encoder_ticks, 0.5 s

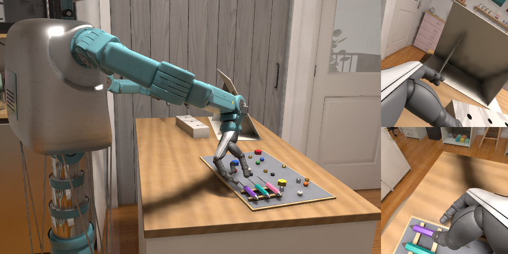R joints 44 75 -61 94 61 -101 -122, 314 -590 58, 15 -70 -70, -84 28 -47, 10, tips 15 29 124, 15 65 125, 6 44 74. L joints 52 15 2 35 78 -68 -6, 634 193 95, -9 -93 -36, -99 5 12, 96, tips 15 12 123, 21 -106 124, 4 -106 125. Torso joints 382. Base. Camera -360 -1256 463, 57 77 -27, 81 -59 2
2548,2902,1355,3114,2746,904,665,10,15,29,124,15,65,125,6,44,74,2638,2215,2070,2441,2936,1276,1978,96,15,12,123,21,-106,124,4,-106,125,382,0,0,2048

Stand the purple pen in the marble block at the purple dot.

2542,2905,1353,3092,2744,924,643,10,15,29,124,15,65,125,6,43,75,2635,2214,2068,2448,2932,1280,1983,96,15,12,123,21,-106,124,4,-106,125,381,0,0,2048
